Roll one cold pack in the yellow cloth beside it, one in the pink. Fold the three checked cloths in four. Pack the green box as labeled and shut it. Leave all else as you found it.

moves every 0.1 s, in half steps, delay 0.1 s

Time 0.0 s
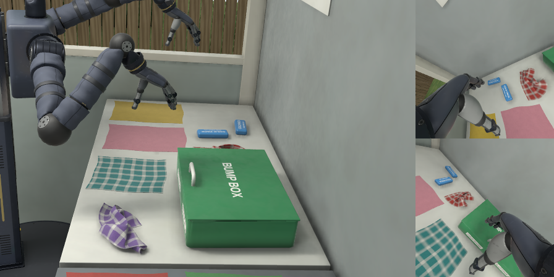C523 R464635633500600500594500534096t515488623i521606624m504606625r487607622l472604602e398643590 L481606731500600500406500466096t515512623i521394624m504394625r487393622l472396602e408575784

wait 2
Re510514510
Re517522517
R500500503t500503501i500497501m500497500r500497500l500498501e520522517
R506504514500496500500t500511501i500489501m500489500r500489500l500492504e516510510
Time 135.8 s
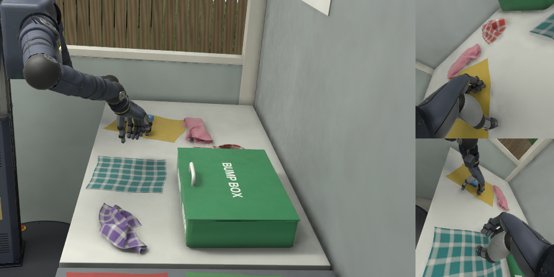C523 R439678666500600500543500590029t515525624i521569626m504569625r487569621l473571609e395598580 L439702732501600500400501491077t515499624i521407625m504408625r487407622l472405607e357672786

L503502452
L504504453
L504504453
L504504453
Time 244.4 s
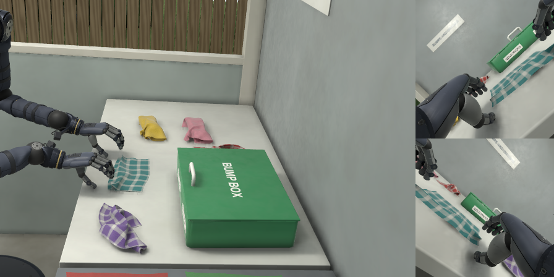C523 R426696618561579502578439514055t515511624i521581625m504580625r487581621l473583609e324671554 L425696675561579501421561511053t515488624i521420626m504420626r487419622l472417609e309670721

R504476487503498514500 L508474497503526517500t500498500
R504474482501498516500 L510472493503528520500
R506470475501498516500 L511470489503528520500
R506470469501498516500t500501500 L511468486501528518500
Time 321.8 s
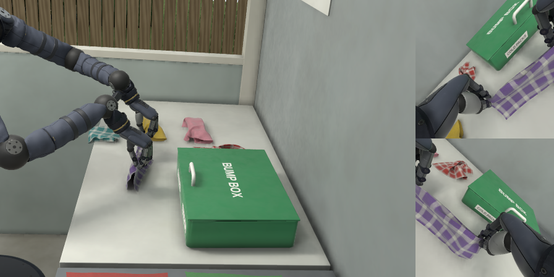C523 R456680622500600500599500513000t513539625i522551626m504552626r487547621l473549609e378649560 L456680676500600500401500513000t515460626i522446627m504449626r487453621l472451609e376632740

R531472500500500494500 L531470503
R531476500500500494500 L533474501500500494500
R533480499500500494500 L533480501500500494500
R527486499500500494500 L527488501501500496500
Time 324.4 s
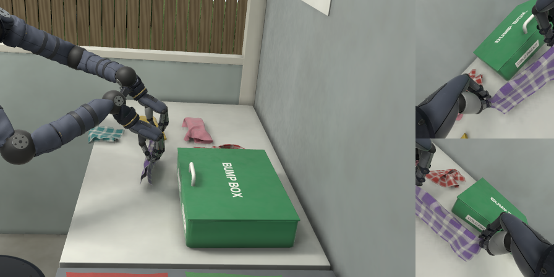C523 R465675622510600500599490513000t512539624i521551626m504552626r487547621l473549609e381646563 L464675676510599500401510513000t516460626i522446627m504449626r487453621l472451609e380630738

R473528499500500483500e466524475 L473528501500500483500
R469528500499500482500 L467530501501500482500
R467528499499500482500 L466530500501500482500
R465528499501500482500 L465528501500500483500
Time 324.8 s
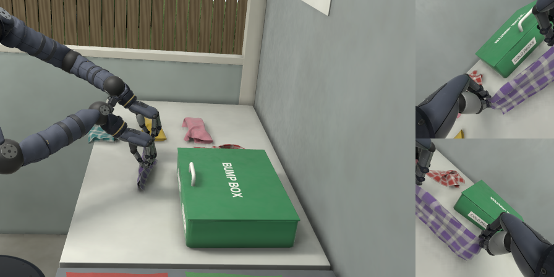C523 R460681622522598500597478514000t512539624i521551626m504552626r487547621l473549609e374652558 L459681676522597500403522513000t516460626i523446627m504449626r487453621l472451609e373635741

R465528499501500482500 L465526501500500483500
R463528500500500483500 L465528501501500482500
R465528499500500483500 L466528500500500480500
R465528499499500482500 L465528501499500482500
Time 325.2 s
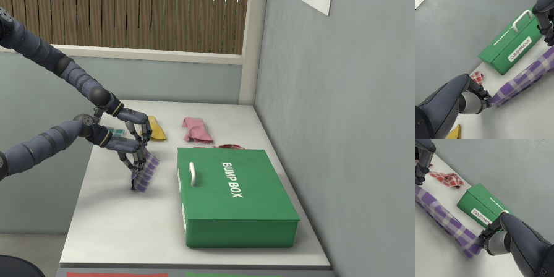C523 R452687622535594500593466513000t512539624i521551626m504552626r487547621l473549609e365658555 L452687676535594500407535513000t516460626i523445627m504449626r487453621l472451609e365641744

R465528499500500480500 L465528501500500483500
R465528499501500482500 L465528501501500482500e462524504
R465528499500500483500 L465528499501500482500e462524501
R465526499499500484500 L466526500500500483500e462522501
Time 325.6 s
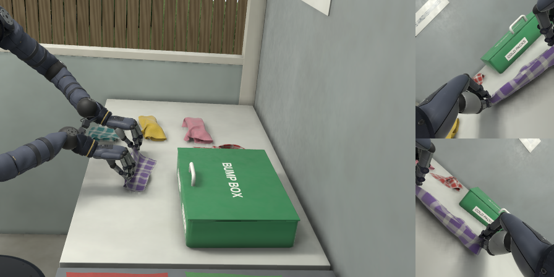C523 R446692622547588501587453513000t512539624i521551626m504552626r487547621l473549609e354663553 L445693676547588500413547513000t516460626i523445627m504449626r487453621l472451609e356647745

R467522499499500484500 L467522501499500484500
R469520500500500486500 L469520500500500486500
R470520499500500489500 L470518501500500489500
R473518499500500492500 L473518501501498490500
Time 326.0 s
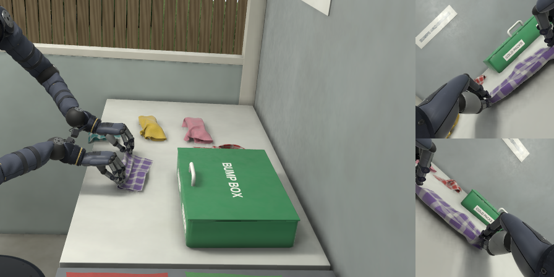C523 R439697622556583500582444513000t512539624i521551626m504552626r487547621l473549609e345667552 L438697676556583500418556513000t516460626i523445627m504449626r487453621l472451609e348651745

R476514499500500492500e479504496 L477514500500498492500
R482510499500500492500 L482510499500500494500
R487506499 L486506500501500496500
L493504501500500497500
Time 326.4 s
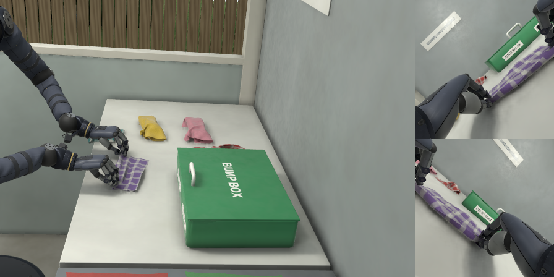C523 R434699622561579500578439514000t512539624i521551626m504552626r487547621l473549609e340668552 L434699676561579500421560512000t516460626i523445627m504449626r487453621l472451609e343654745

hold
hold
hold
R504498499 L504496501
R508494500 L508492500
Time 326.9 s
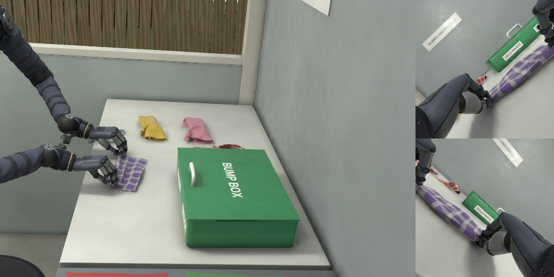C523 R434700622561579500578439514000t512539624i521551626m504552626r487547621l473549609e339668552 L433700676562579500422561512000t516460626i523445627m504449626r487453621l472451609e342654745

R514488500 L514488500
R518484499 L518486501501500501500
R521482499 L521482501
R521480499500500503500 L523478500500500503500
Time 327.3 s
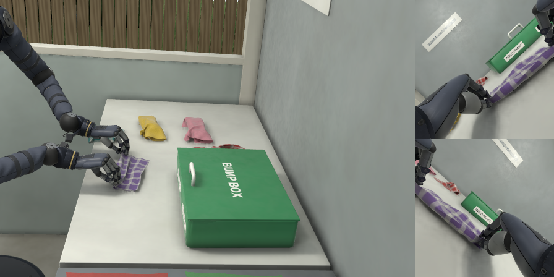C523 R436698622561579500578439514000t512539624i521551626m504552626r487547621l473549609e341668552 L436698676561579501422561512000t516460626i523445627m504449626r487453621l472451609e344654745

R521478499 L521478499
R521478499 L521478501
R520476500 L521476501e521486504
R520476500 L520476500500500503500e521486504
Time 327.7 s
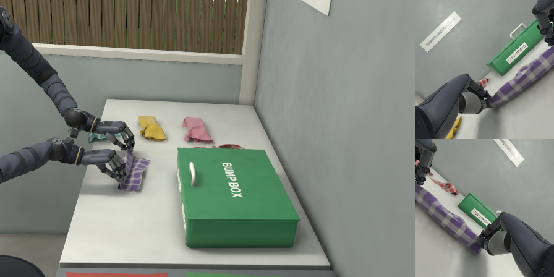C523 R441694622560580500579440514000t512539624i521551626m504552626r487547621l473549609e345667552 L440693676560580500421560512000t516460626i523445627m504449626r487453621l472451609e347652745

R520476500500500503500 L520476500e517488503
R520476500 L518476501e514490503
R517476500 L516476501
R513478499 L516478501
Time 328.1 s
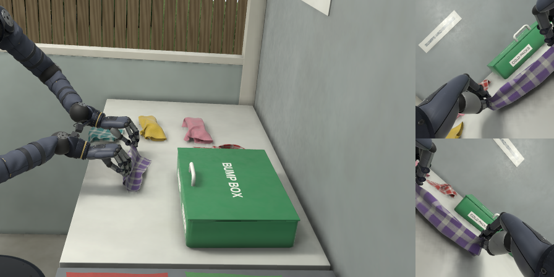C523 R445689622559581500580441514000t512539624i521551626m504552626r487547621l473549609e349665553 L444689676559581500420559512000t516460626i523445627m504449626r487453621l472451609e351650745

R510482499 L511482500
R507488499 L507488501
R504494499 L504494501
hold
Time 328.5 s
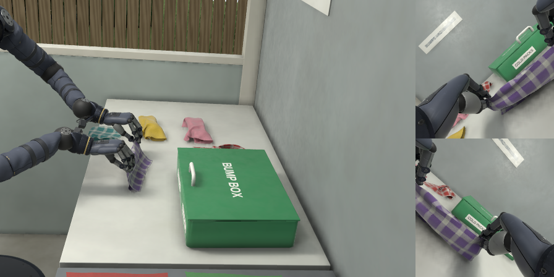C523 R447685622559581500580441514000t512539624i521551626m504552626r487547621l473549609e351665553 L447685676559581500420559512000t516460626i523445627m504449626r487453621l472451609e353649745

hold
hold
R501490499500500506500 L500490500500500506500
R503480500500498511500 L501480501500498511500
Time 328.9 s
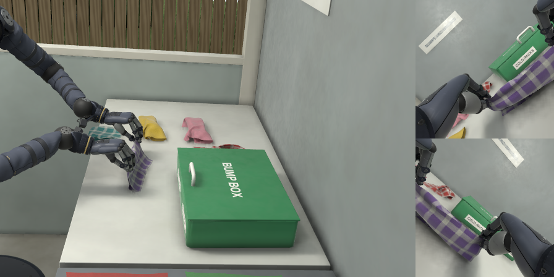C523 R447684622558581500581442514000t512539624i521551626m504552626r487547621l473549609e352664553 L447684676558581500419558512000t516460626i523445627m504449626r487453621l472451609e353648746

R504468499500498517500 L501468501500496517500
R504462499499498521500e542474489 L500462500499496521500
R504458499500496525500 L497460500500496525500
R504462499500496528500 L496462501500496528500
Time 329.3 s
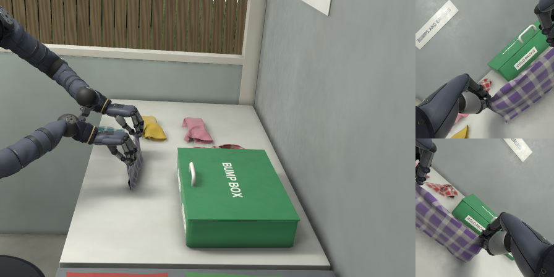C523 R448678622548588501587453515000t512539624i521551626m504552626r487547621l473549609e357661551 L447678676548588501413547510000t516460626i523445627m504449626r487453621l472451609e357645747

R501470499499496527500 L492470500500498528500
R493480499499496527500 L484480499500498528500
R475486497497498528500 L469488497499500527500e518476504
R456488496499500527500 L453490496499500527500
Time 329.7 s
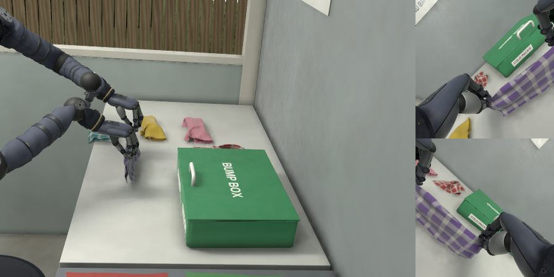C523 R446673622529596502594471518000t512539624i521551626m504552626r487547621l473549609e366656551 L443673676529596501405529508000t516460626i523445627m504449626r487453621l472451609e363639747

R438492494499500527500 L439492496500500525500
R428494493499500527500 L431492496500500525500
R428496493499500527500 L429496494499500527500
R431498493499500527500 L432498494499500527500
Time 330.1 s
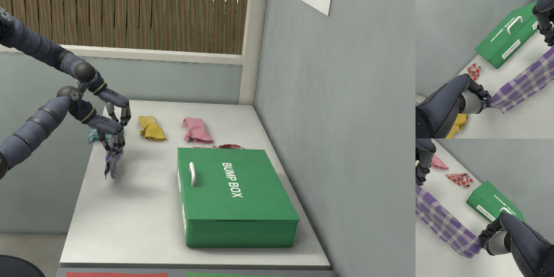C523 R430671621508600501598492518000t512539624i521551626m504552626r487547621l473549609e366655550 L428671674508600500401508508000t516460626i523445627m504449626r487453621l472451609e364636749

R435500494499500521500 L435500494500500523500
R435502494499500516500e490504490 L436502496500500517500e494496508
R434506493499500513500e484506487 L435506494499500513500e490498510
R434508493499500513500e479508490 L434508496500500511500
